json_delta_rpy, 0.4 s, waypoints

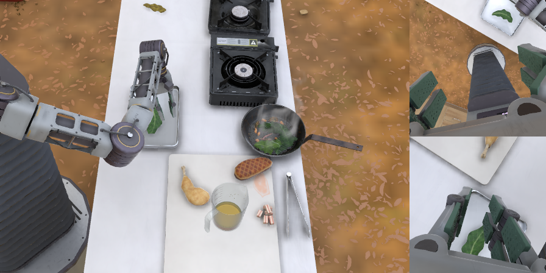R 552 -351 162, -15 -43 -89, -89 46 -7, 30. L 508 -21 701, 0 0 -100, 0 -100 0, 112. Camera -183 -1194 1598, 43 38 -82, 71 -71 4

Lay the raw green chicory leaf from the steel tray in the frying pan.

{"right": {"position": {"x": 65.6, "y": 113.5, "z": 17.5}, "rotation": {"roll": 15.4, "pitch": -4.0, "yaw": -8.2}, "grip": 0.26}, "left": {"position": {"x": 0.2, "y": 0.0, "z": -0.2}, "rotation": {"roll": -0.1, "pitch": 0.0, "yaw": 0.0}}}
